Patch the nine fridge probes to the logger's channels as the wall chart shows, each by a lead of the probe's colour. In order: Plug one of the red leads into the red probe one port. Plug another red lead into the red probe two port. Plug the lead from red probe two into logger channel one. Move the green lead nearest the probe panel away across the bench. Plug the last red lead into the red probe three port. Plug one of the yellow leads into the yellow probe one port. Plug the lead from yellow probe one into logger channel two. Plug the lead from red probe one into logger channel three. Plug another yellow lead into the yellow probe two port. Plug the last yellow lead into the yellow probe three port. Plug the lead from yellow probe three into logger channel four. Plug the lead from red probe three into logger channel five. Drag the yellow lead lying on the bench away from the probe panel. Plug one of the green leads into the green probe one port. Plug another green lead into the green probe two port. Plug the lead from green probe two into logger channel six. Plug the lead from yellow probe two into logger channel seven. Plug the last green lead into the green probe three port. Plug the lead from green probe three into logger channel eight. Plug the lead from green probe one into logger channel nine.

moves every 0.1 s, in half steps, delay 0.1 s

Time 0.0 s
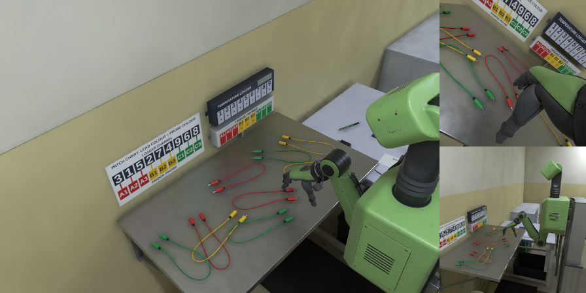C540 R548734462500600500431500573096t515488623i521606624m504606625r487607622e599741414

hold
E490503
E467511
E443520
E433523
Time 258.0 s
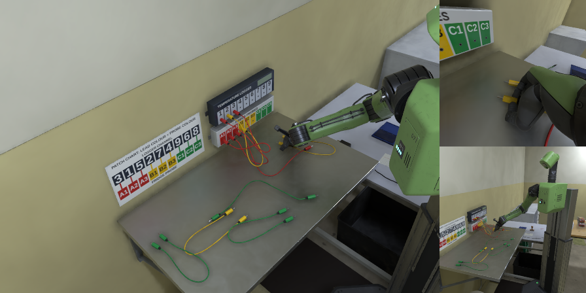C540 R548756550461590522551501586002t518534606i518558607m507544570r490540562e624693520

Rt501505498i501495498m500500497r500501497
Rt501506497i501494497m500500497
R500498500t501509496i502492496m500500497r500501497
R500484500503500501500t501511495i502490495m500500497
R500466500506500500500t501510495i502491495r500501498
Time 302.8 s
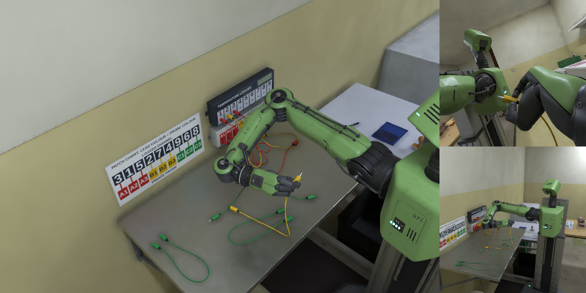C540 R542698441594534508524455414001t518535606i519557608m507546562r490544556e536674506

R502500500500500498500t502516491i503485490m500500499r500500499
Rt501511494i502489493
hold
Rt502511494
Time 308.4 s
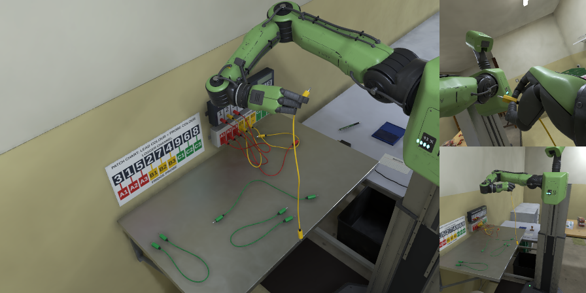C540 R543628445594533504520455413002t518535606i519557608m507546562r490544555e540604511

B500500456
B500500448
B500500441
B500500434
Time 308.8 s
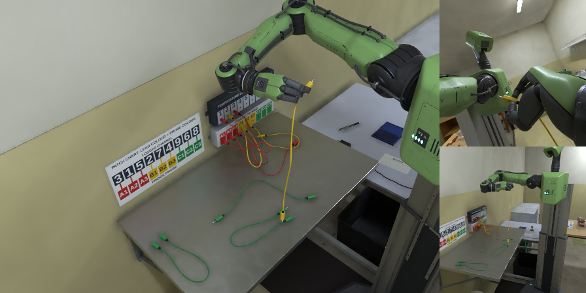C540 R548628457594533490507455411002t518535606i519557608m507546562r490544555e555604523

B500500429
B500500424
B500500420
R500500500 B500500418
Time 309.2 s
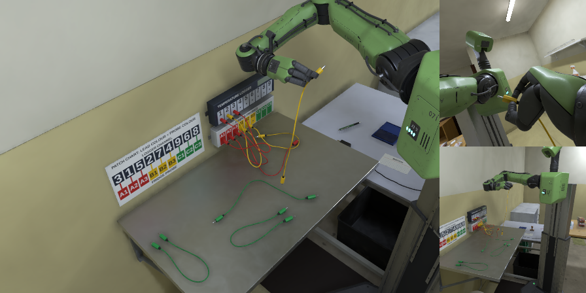C540 R559628474590533470487455412002t518535606i519557608m507546562r490544555e580604536

B500500416
B500500415
B500500415
B500500417
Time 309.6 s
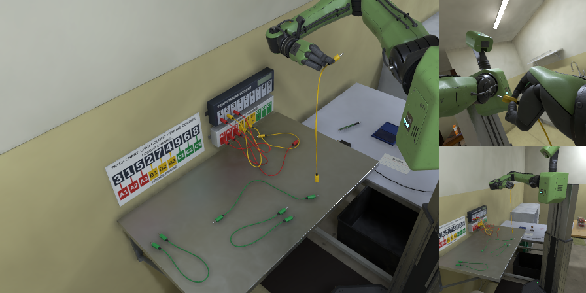C540 R575628490579533449466455418002t518535606i519557608m507546562r490544555e611604545

B500500419
B500500422
B500500427
B500500432
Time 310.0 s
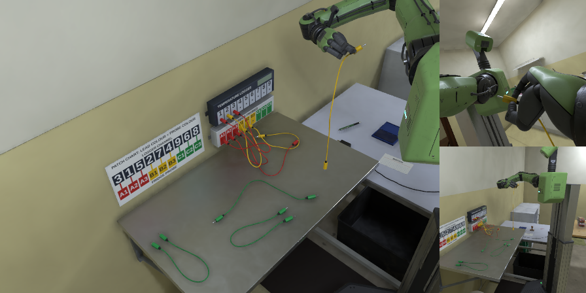C540 R593628500566533432448455428002t518535606i519557608m507546562r490544555e640604546

B500500438
B500500444
B500500453
B500500461
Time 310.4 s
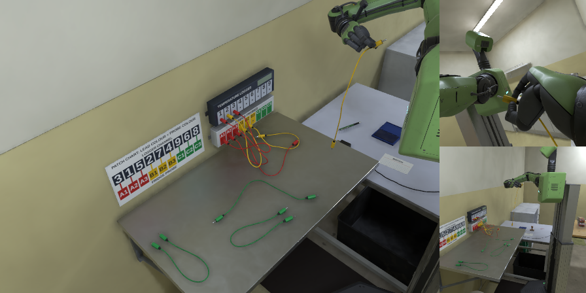C540 R608628505553533422437455437002t518535606i519557608m507546562r490544555e662604542

B500500469
B500500478
B500500487
R500498497
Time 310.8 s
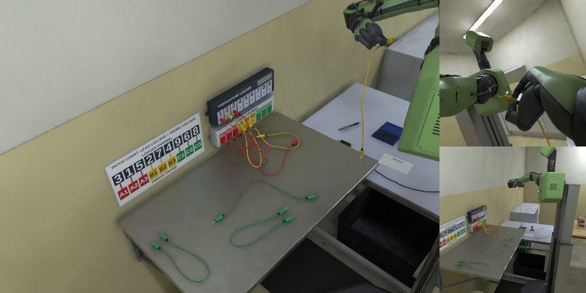C540 R614628506548533419433455442002t518535606i519557608m507546562r490544555e670604540

hold
R498500499
hold
hold
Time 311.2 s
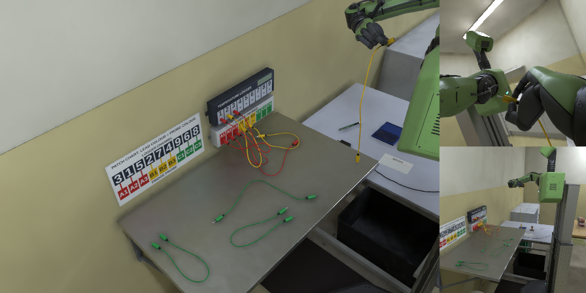C540 R614628506548533419432455442002t518535606i519557608m507546562r490544555e671604539

hold
hold
hold
hold
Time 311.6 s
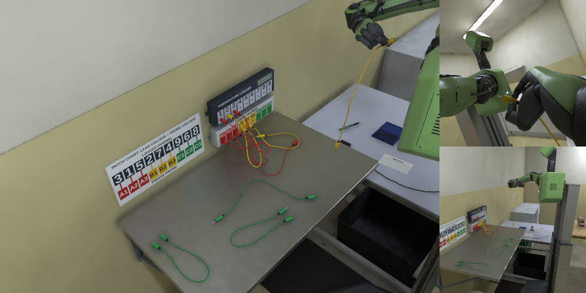C540 R614628506548533419433455442002t518535606i519557608m507546562r490544555e670604540

hold
hold
hold
hold
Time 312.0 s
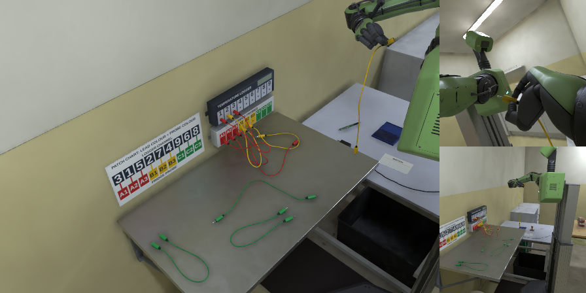C540 R614628506548533419433455442002t518535606i519557608m507546562r490544555e670604540

hold
hold
hold
R485508496499510504500
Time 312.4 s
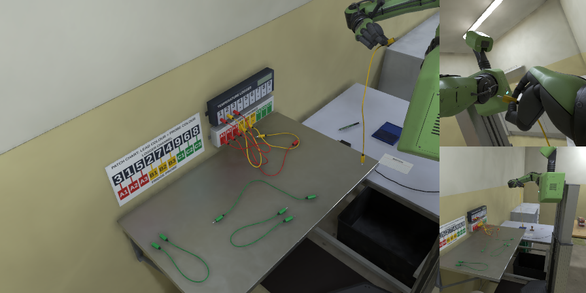C540 R614628506548533419433455442002t518535606i519557608m507546562r490544555e670604540

R469520494497522508500
R449530494495534514500
R434536495494544515500
R423536499491552516500t501512494i503488493m500500501r500500501
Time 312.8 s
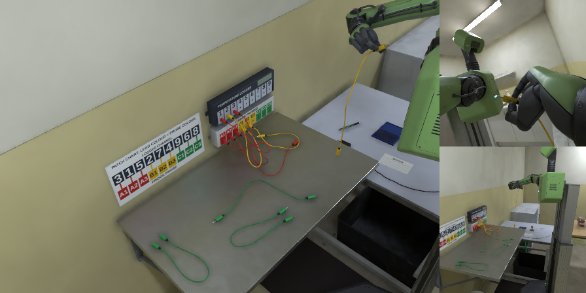C540 R604633504526533409425447459002t518535606i519557608m507546562r490544555e673614539

R418536506489554514500t501515492i503486491
R416534515490556513500t502517490i504484489
R414534521489556512500t502519489i504482488
R417532527487558508500t503521487i505480486
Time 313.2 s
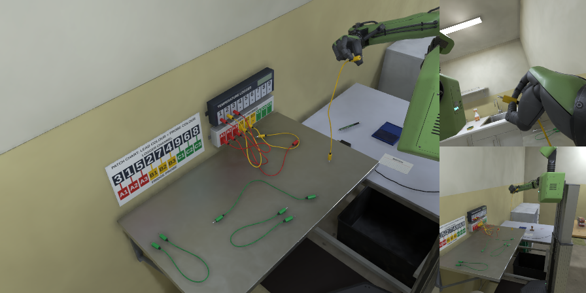C540 R585640507486526404422438494001t518535606i518557608m507546562r490544556e677631535

R420532533486556505500t503523485i505478484
R424534541485556504500
R429536544484556501500
R433540549482556497500
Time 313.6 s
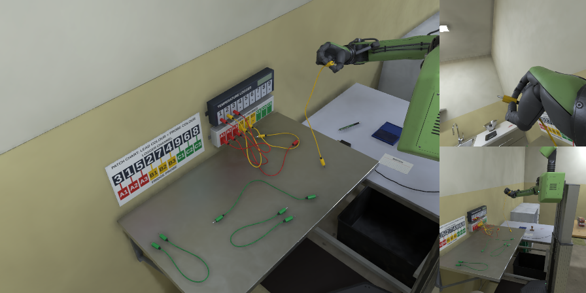C540 R569647515449515415428438532001t518535606i519557608m507546562r490544556e677649529

R437542550479556494500
R442546554478554493500
R449550554477552490500
R456558555475552486500
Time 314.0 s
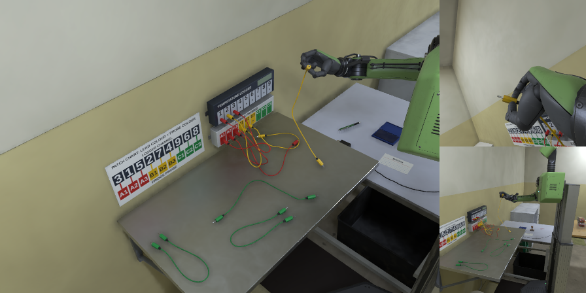C540 R556656527422507438444449565001t518535606i519557608m507546562r490544556e675665519

R460564553472550484500
R467568548472548481500
R472574544470546480500
R476580539468542479500
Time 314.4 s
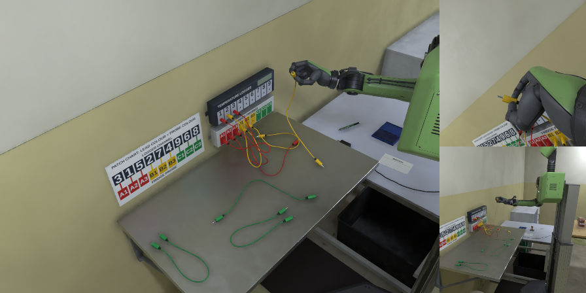C540 R548670538406508467466471589001t518535606i519557608m507546562r490544556e670679508

R479584534465540476500
R484588525465538474500
R484590518463534472500
R484594511462532471500
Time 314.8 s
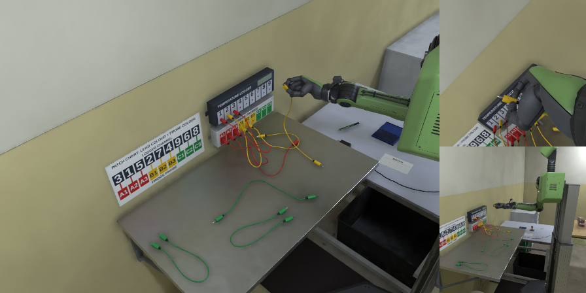C540 R545689545402519490489500599001t518535606i519557608m507546562r490544556e660689496

R486596505460530470500
R486594499460526470500
R484592495458524469500
R480588493457524468500
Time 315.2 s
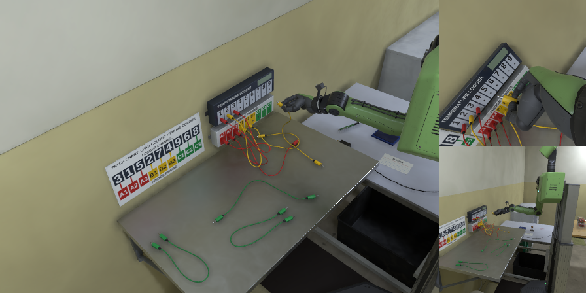C540 R542709546408538500512529595001t518535606i519557608m507546562r490544556e647696487

R478584496457522468500
R476576509458524469500
R475564524460524467500
R473552532461524466500
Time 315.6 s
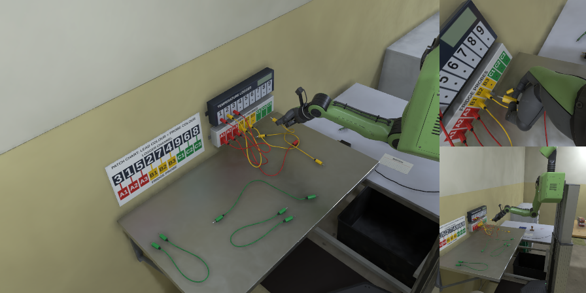C540 R537726547419558500536550579001t518535606i519557608m507546562r490544556e629696488

R470542533462524467500
R466532535466522469500
R464526535472518474500
R465520536484510485500
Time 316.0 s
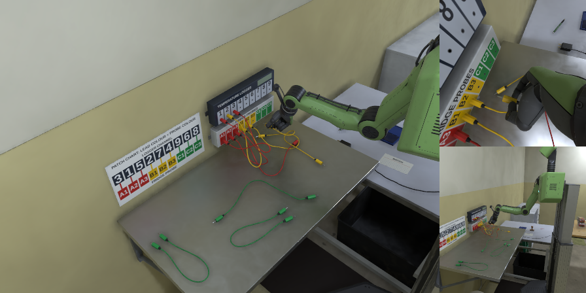C540 R530735554433574495559557558001t518535606i519557608m507546562r490544556e607687497

R471514536
R480510530
R485504524
R492502514t503522487i505479485
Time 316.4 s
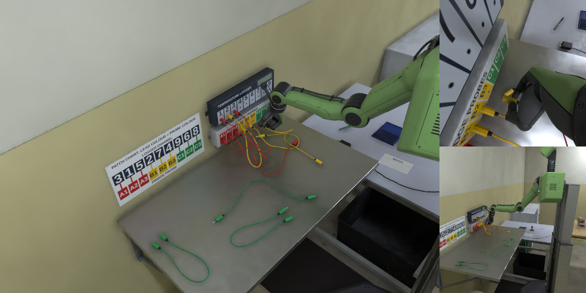C540 R525737560435575494561557555001t518535606i519557608m507546562r490544556e598680502

Rt502517490i504483488m500500499r500500499
Rt501513493i503486491m500500498
Rt501511495i503489493m500500499
hold
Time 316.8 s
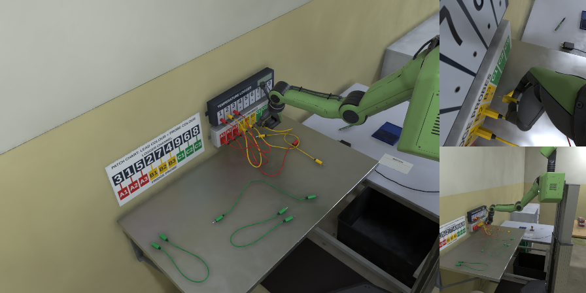C540 R524737561435575494561557555002t518534606i521557608m507546561r490544555e598679503

Rm500500501
hold
Rt504512493r500500501
hold
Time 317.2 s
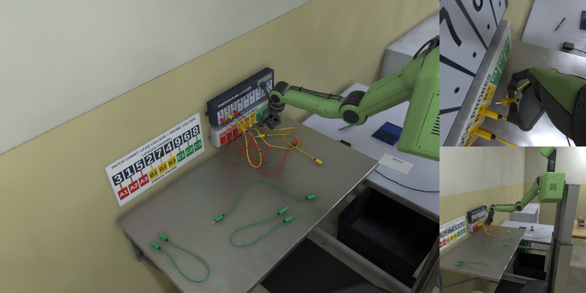C540 R524737561434575494561557555000t515535607i527555607m507546562r490544555e598679503

R500500500500502500500
R502504504499506502500t506512493i494490494
R504506505497510500500
R504506505497510500500
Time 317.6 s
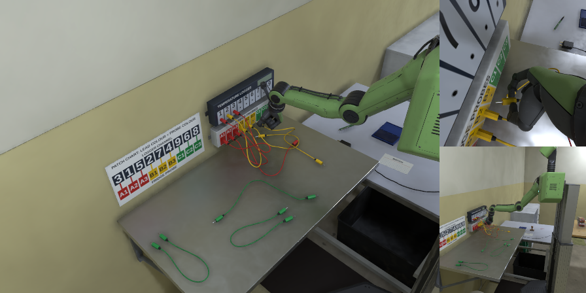C540 R525738561434575496563558552001t516535607i525556608m507546562r490544556e598679503

R504506505497510500500
R504506505497510500500
R503504502499508502500
R502502501t505513493
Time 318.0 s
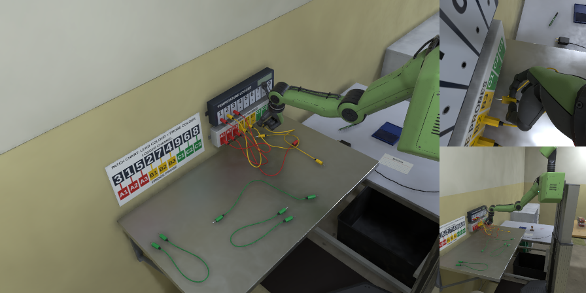C540 R525739562433575499565559547001t517534607i524556608m507546562r490544556e597678503

hold
hold
hold
R492494497
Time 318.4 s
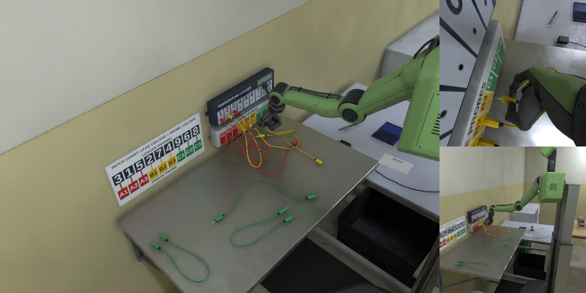C540 R525739563433574500566559547001t519534607i525556608m507546562r490544556e597678503

R484490495499500502500
R482490497
R489496502
R494500505
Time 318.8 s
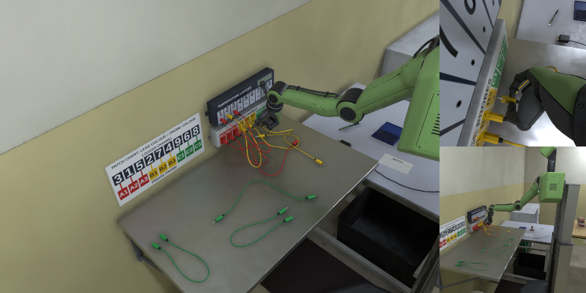C540 R523738562433574499565560547001t519534607i525556608m507546562r490544556e595677504

R496500505
R496500505
R496498505500500500500
Rt505515491i497486490
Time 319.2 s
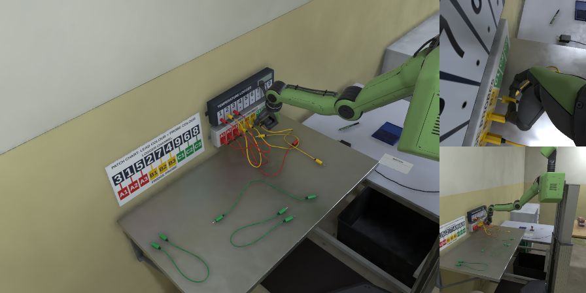C540 R522738563433574499565560547001t518534607i524556608m507546562r490544556e594675504

Rt506517489i498484488
Rt506520488i500482488
Rt505521487
Rt502523486i505481487
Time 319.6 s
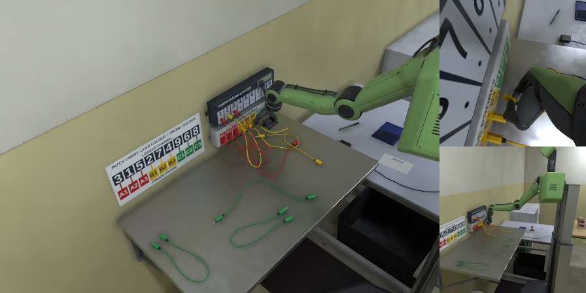C540 R522738563432574499565560547001t523535605i518557608m507546562r490544556e594675505

Ri505479486
Ri505479485
hold
hold
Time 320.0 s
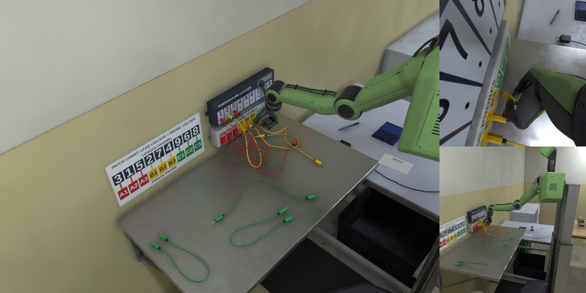C540 R522738563432574499565560547000t524536606i518557608m507546562r490544556e594675505

R502500497
R506502492
R507506490t499520487i505480486
R505508494t498516490i504483489r500500499
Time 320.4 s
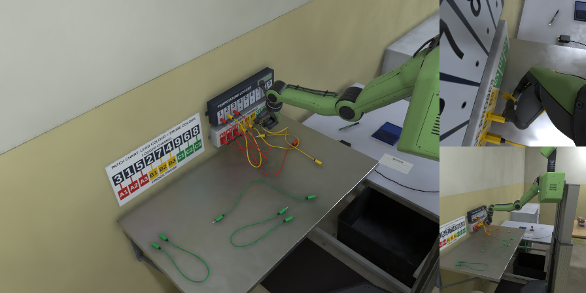C540 R523738562433574499565560547000t524536606i518557608m507546562r490544556e595677504

R498504499t498512494i503487493m500500499
R495502504t497510495i502489494
R494500505t498510495m500499500
R496500505m500500501
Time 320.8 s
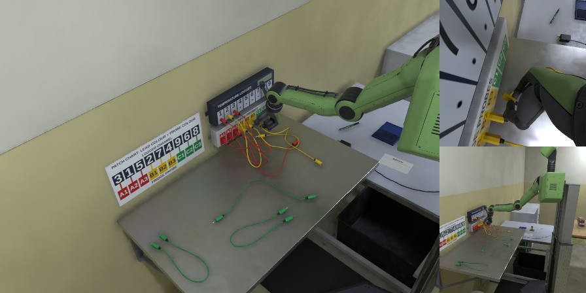C540 R522739563432574499565560547001t521535606i518557609m507545561r490544555e594676504

R498500503
R498498503
hold
hold
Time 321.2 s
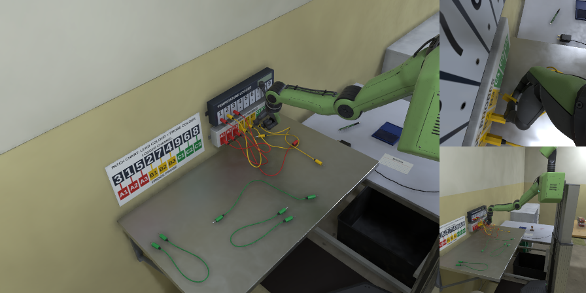C540 R522739563433574499565560546001t521535606i518557609m507545562r490544555e594675505

Rt499513493i503486491r500500501
Rt500515491i504484489
R499500502t500519489i504481486
R502500497t501521487i505479484
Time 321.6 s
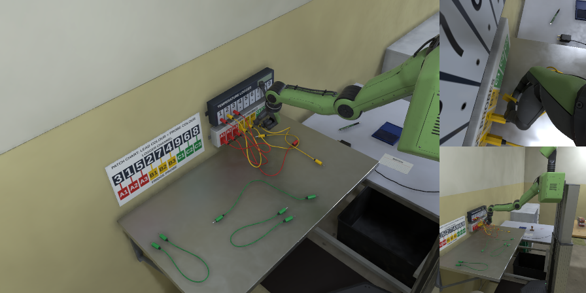C540 R522739563433574499565560546001t521535606i518557609m507546562r490544556e594675505

R505498494t501522485i505478482
R506494492t501521487i505479484
R505488494t500517490i504483488m500500499r500500499
R501490498t500512493i503486491
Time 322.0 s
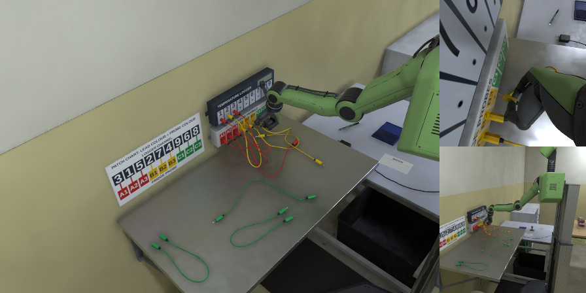C540 R523737562433574499565560547001t520536606i518557608m507546562r490544555e596677503

R498496503t499510495i502488493
R494500505
R494500505m500500501
R495500504
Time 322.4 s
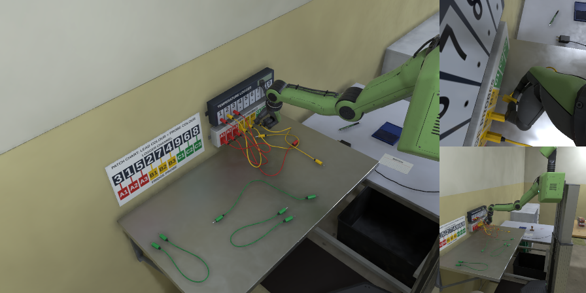C540 R522737563433574499565560547001t519535606i518557608m507545561r490544555e594676504

R498500503
hold
hold
hold
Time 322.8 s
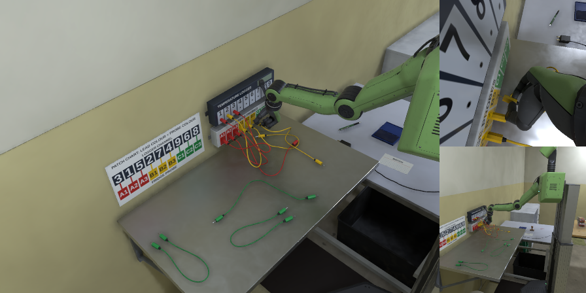C540 R522737563433574499565560547001t518535606i518557608m507546562r490544555e594675505

R500500497t501512494i503487492r500500501
R505500494t501514492i503485490
R510500487
R514500485t501511495i502488493
R508500489
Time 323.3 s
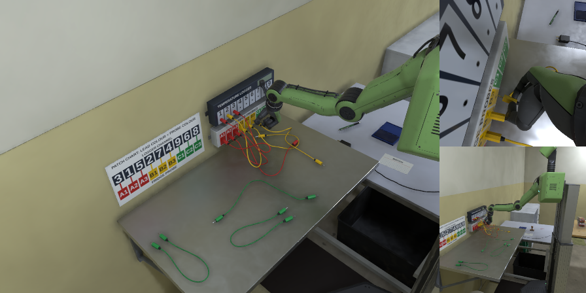C540 R523737562433574499565560547001t518535606i519557608m507546562r490544556e597678503

hold
hold
hold
hold
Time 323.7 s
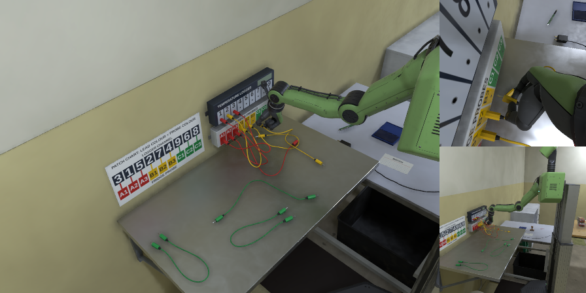C540 R524737561433574499565560547001t518535606i518557608m507546562r490544556e597679502

R499500502501496498500
R498500503502490497500
R498500506504488498500
R498500506504486498500
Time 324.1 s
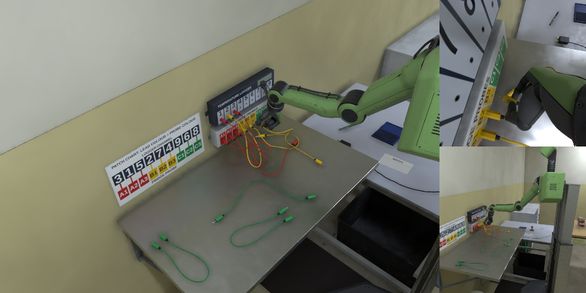C540 R524737561434575497564559550001t518535606i518557608m507546562r490544556e597678503

R499500504504486498500
R498500503504486498500
R498500503504486498500
R496500505504486498500
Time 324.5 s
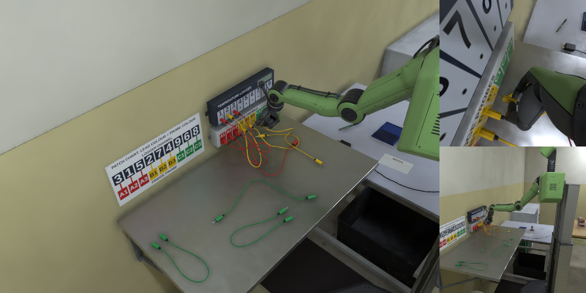C540 R523737562435576493559556558001t518535606i518557608m507546562r490544556e596677504

R498500506
R495500506
R494498505
R495498504
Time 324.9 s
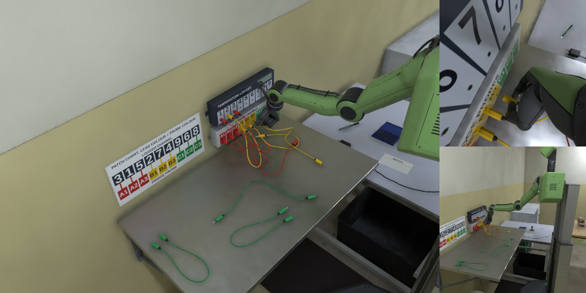C540 R522737563436577491557555562001t518535606i518557608m507546562r490544556e595676505

R495500504
R496500505500498500500
hold
R499498502500500500500t501513493i503486491
